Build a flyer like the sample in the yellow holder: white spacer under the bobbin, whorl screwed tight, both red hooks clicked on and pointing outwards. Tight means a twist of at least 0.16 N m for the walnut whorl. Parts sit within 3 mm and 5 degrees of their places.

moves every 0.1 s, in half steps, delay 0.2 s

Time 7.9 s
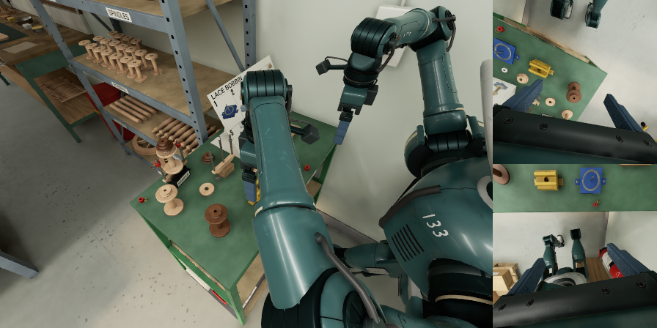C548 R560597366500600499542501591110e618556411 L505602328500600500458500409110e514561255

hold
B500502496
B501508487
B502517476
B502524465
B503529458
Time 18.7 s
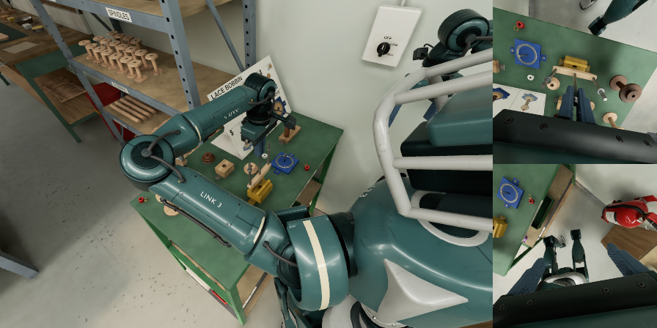C548 R604597370499600500598501519110e675556349 L505626371500600500440500420007e455573316

L503518503500502500500
L501530501
L500536500
L500534500
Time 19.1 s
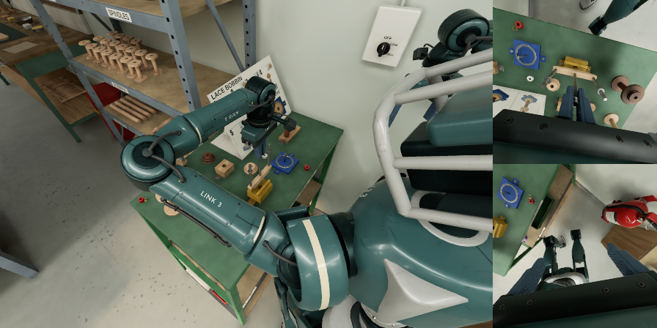C548 R604597370499600500598501519110e675556349 L506629372500600500439500421007e455574317

L500530500
L500526500
L500520500
L500516500
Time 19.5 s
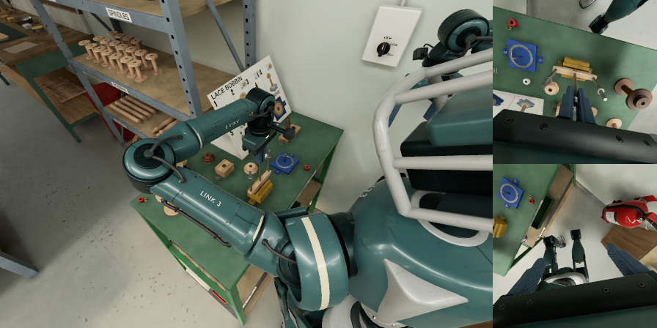C548 R604597370499600500598501519110e675556349 L506636372500600500439500421007e454577318

L500514500
L500508500
hold
hold
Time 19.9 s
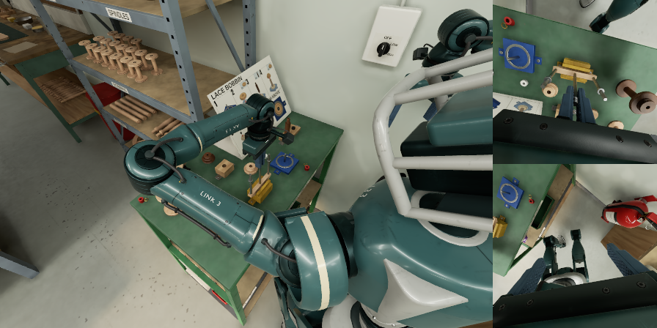C548 R604597370499600500598501519110e675556349 L506640372500600500439500421007e453578318

R486510506503496500460 L500502500500500500540
R468524517507490501460 L500498500500500500540e501492499
R444542533511484502460 L500482500500500500540
R423558544516478506460 L499462499500500500534
R411566549519474506460e440500543 L491446498499492499500
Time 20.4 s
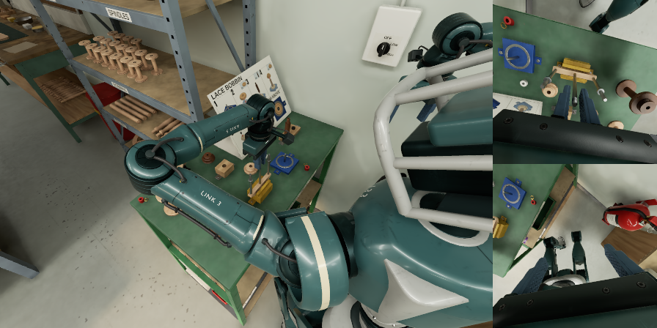C548 R601599372499600502597500522097e673556351 L506640372500600500439500421022e453578318

R407568551520472507463e434502543 L476440494498480496500
R404568551520472510500e433508545 L437468487497452492500
R404568551519472512500e433516545 L400502480495424488500
R404568551519472512500e432524544 L381520477495408485500
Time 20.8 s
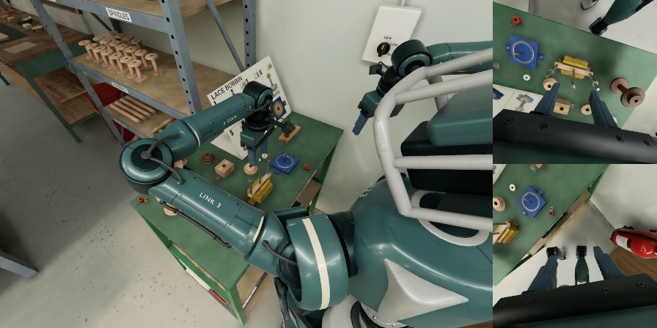C548 R583613382494599514592500539061e660556360 L504629371501600499444500417056e453575315

R404566551518474513500e433530542 L381522477498406485500
R404566551518474513500e433534539 L383522478499406486500
R402566550516472515500e434540538 L380522481502406486500
R401566548516472515500 L377520482506406487500
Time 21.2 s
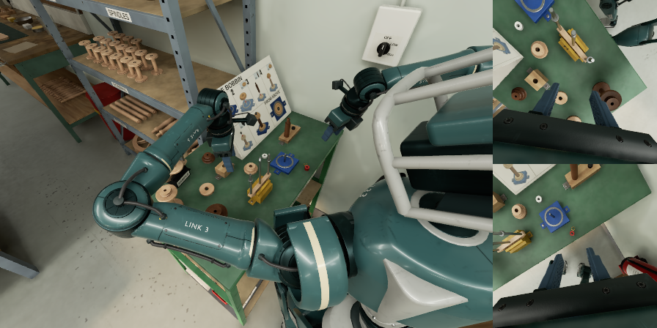C548 R563627393483595525582500557042e645560370 L480631366513599501504501400056e444586297

R402566550517472517500 L377520482508406488500
R402566550517472517500 L376520483511406491500
R402566550514474518500 L376520483512408492500
R401564548514474518500 L386518484512418495500
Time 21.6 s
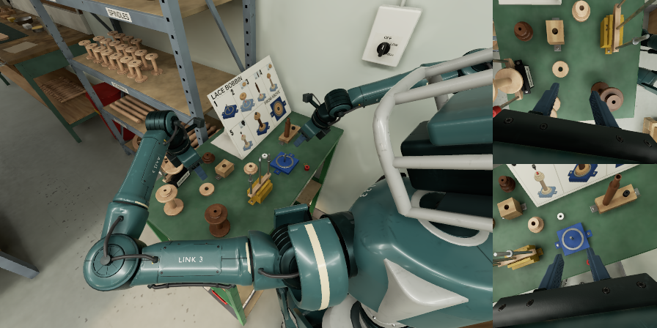C548 R542642404468589531569500572042e630571378 L454636362518597516568499426056e441601281

R402562547512474519500 L403518489511432497500
R415558542511476518500 L439520494507456501500e506524481
R430552534509480514500 L473522497503480503500e504518490
R457540521508488509500 L493514502501494501500e501510499
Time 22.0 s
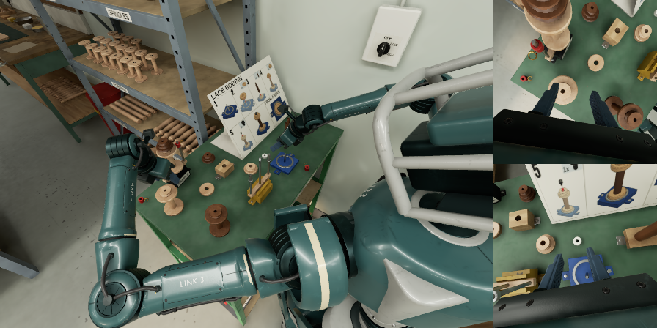C548 R521656414451582531554500584042e617587383 L430640359508594532598499478056e443611271

R482530511503496505500 Le500502500
R498516506
hold
hold
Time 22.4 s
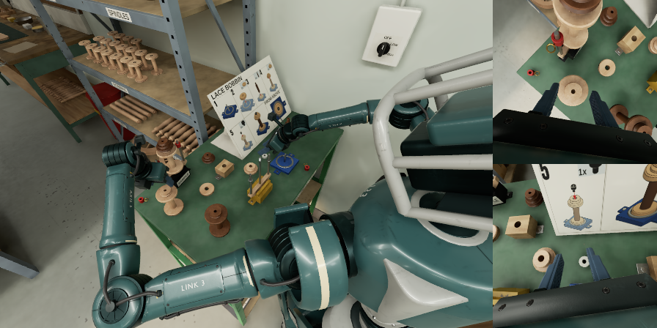C548 R511665418443577529546500589042e610599383 L427643358505594534599500488056e443613270

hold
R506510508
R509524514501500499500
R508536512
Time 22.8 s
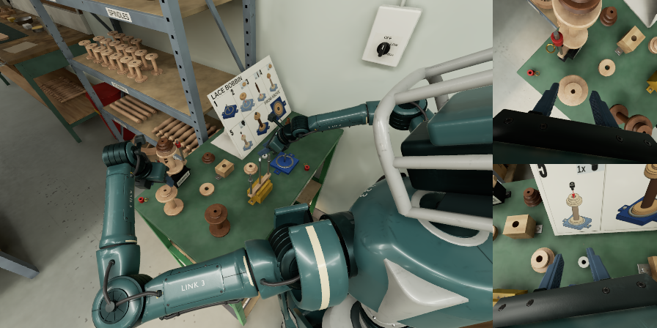C548 R511666419443577529546500589042e610599383 L427643358504594534599500488056e443613270

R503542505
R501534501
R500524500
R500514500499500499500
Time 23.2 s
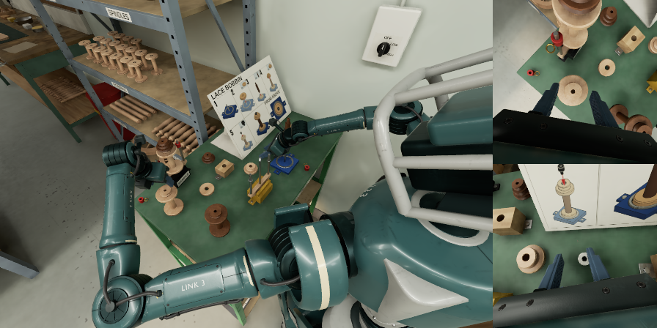C548 R513674421444577530546499589042e610603383 L427643358504594534599500487056e443613270

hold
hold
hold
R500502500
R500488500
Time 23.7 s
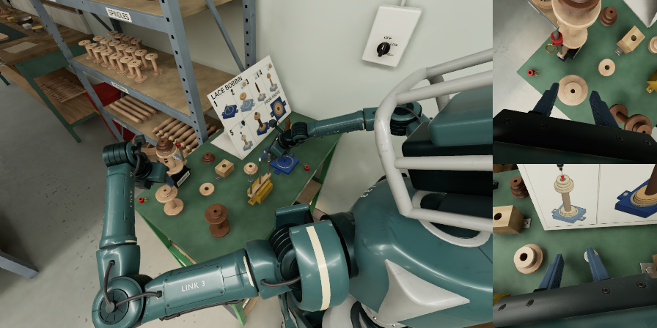C548 R513674421443577530546499589042e610604383 L427643358504594534599500487056e443613270

R500466500e503474500
R501450501
R501460499
R501476499
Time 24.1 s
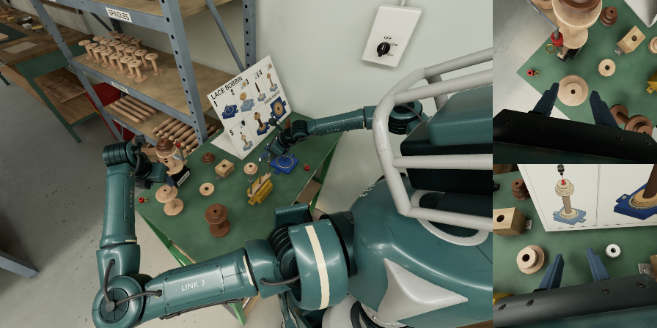C548 R513671421444577529546499589042e610602383 L427643358504594534599500487056e443613270

R500486500
hold
R500500500
hold
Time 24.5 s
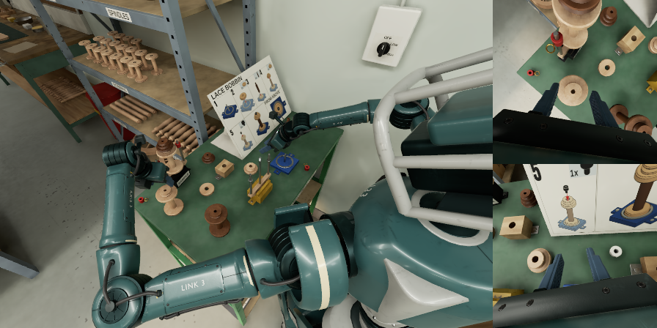C548 R513665421444577529546499589042e611598383 L427643358504594534599500487056e443613270

R500500503
R505498515501508501500
R512496529502516504500
R520492556505530507500
R530490578506542508500
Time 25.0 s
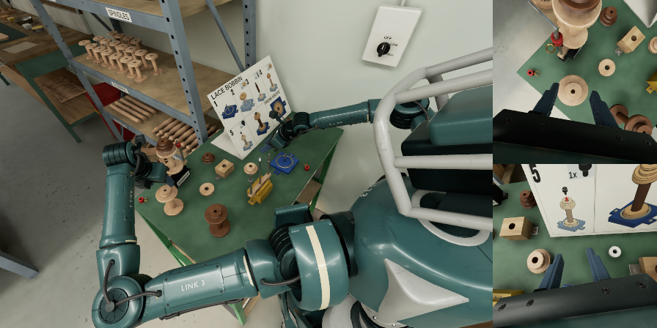C548 R513665422444577531548499588042e611598383 L427643358504594534599500487056e443613270

R530492578506542508500
R526498564505534507500
R515508537503520505500
R506516514501510501500
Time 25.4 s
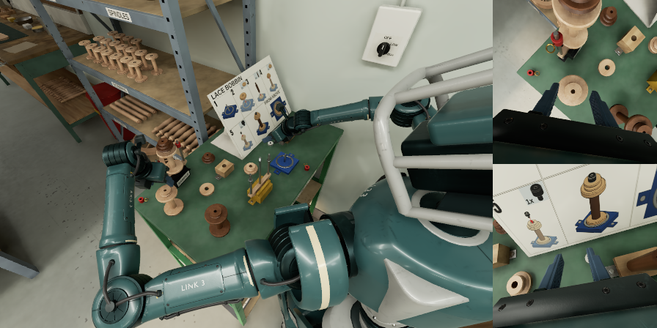C548 R518663434449573545566500575042e611596383 L427643358504594534599500487056e443613270

R501512501
R500504500
hold
hold
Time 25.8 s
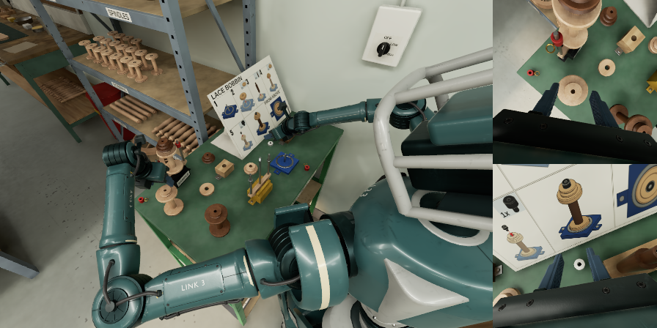C548 R521665441454571553576500565042e609598383 L427643358504594534599500487056e443613270

R501514499
R503530500
R501542499499500499500
R500542500
R500534500
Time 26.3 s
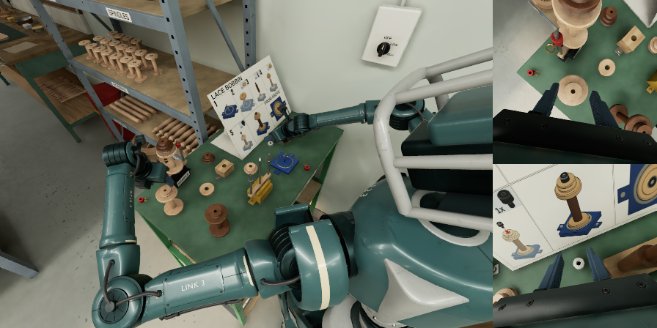C548 R521668441454571553576500565042e609600383 L427643358504594534599500487056e443613270

R500522500
R499512499
hold
hold
